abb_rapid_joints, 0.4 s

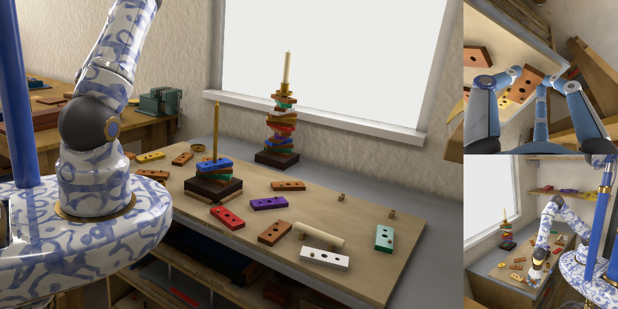R joints -40 39 50 121 -61 42 14, 161 401 58, 15 8 -99, -46 89 0, 25, tips 0 -43 148, 8 6 147, -7 5 147. Torso joints 576. Base. Camera -49 -721 499, 48 80 -36, 87 -49 5
MoveAbsJ [-39.6,39.0,49.6,121.3,-60.9,42.5,13.7], vmax, fine, tool0;
g_MoveTo 24.6;
Set_thumb [0.0,-42.8,148.5];
Set_index [7.5,5.7,146.7];
Set_middle [-7.1,5.1,146.6];
Set_torso [575.9];
Set_base [0.0,0.0,0.0];

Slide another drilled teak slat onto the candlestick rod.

MoveAbsJ [-24.8,25.3,55.3,123.3,-42.3,47.8,19.2], vmax, fine, tool0;
g_MoveTo 9.8;
Set_thumb [0.0,-22.2,143.8];
Set_index [0.6,-8.3,139.7];
Set_middle [-0.6,-8.8,139.7];
Set_base [0.1,0.0,0.0];
